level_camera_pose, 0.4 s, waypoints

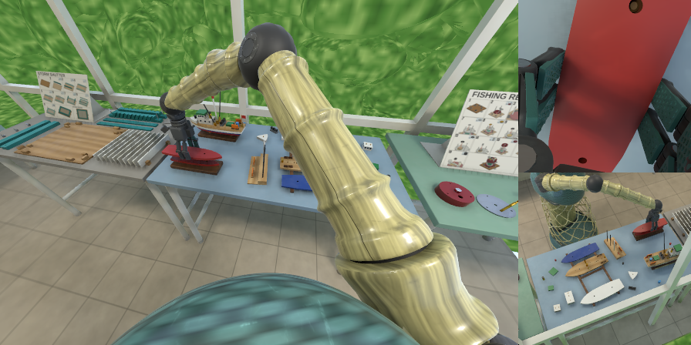R -335 515 662, 1 100 -1, 21 0 98, 75. Base. Camera 1408, 0 71 71, 100 0 0
R416629415501600499521500598075 B500500500

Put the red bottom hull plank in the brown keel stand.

R416634416501600499521500598065
